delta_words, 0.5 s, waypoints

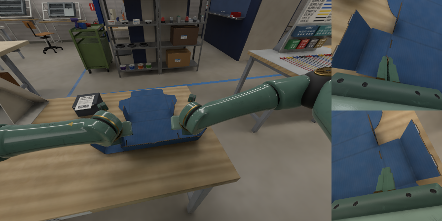R 70 422 368, -6 81 58, 100 2 7, 0. L -184 419 323, -12 82 57, 97 -2 24, 2. Base. Head -11 42. Camera 1346, 0 67 74, 100 0 0

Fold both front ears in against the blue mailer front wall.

R right 13 up 20 near 23 tipaway 1 cw 17 tipleft 5 open 43 L right 0 tipaway 0 close 2 B500500500 E500500
